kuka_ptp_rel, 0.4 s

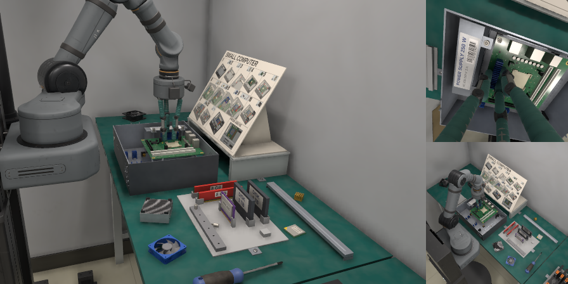R joints -79 65 26 117 -11 44 123, 407 237 81, 0 1 -100, 86 -50 0, 21. Torso joints 718. Base. Camera 102 -867 491, 37 86 -35, 93 -37 5

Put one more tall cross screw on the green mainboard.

PTP_REL {A1 0.13, A2 -0.14, A3 -0.77, A4 -0.08, A5 -0.28, A6 0.98, A7 -0.26}
GRIP(0.2)
